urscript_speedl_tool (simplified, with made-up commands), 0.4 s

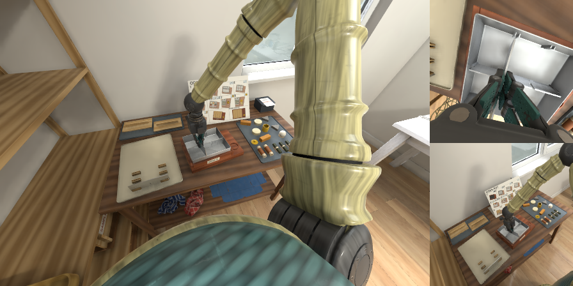R -83 545 536, 2 100 -3, 90 0 43, 3. Head -33 46. Camera 651, 0 72 70, 100 0 0

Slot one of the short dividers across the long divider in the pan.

speedl(in_tool([-0.013, 0.002, -0.031, 0.02, 0.11, 0.06]), a=5)
rq_move(255)
set_head([0.00, 0.00])
